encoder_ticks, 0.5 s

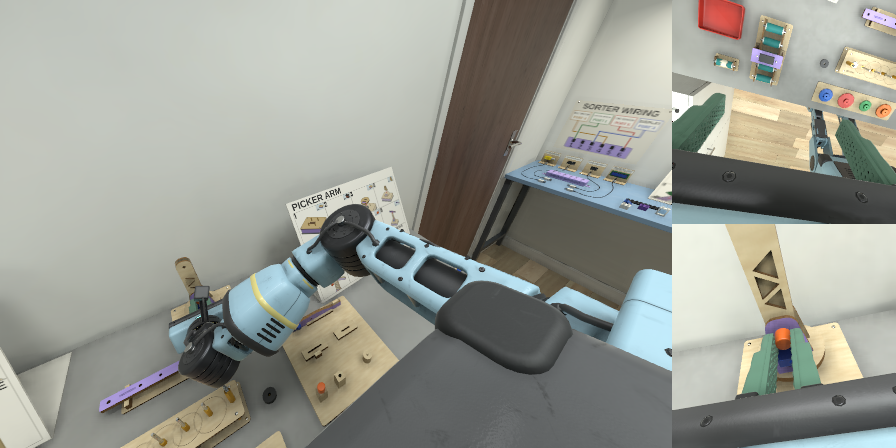R joints 96 8 -118 90 6 -79 -62, 597 -10 102, 95 -2 -32, -2 -100 -1, 14. L joints 5 128 25 102 130 -93 24, 373 400 418, 0 0 -100, 0 -100 0, 110. Torso joints 493. Base. Head -37 35. Camera 116 -53 579, 66 -49 -57, -60 -80 0
3138,2136,703,3072,2121,1148,1337,14,2103,3509,2327,3204,3524,988,2324,110,493,0,0,2048,1630,2445

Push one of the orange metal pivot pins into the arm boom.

3135,2131,703,3059,2120,1149,1335,0,2102,3509,2327,3204,3524,989,2324,110,493,0,0,2048,1630,2445
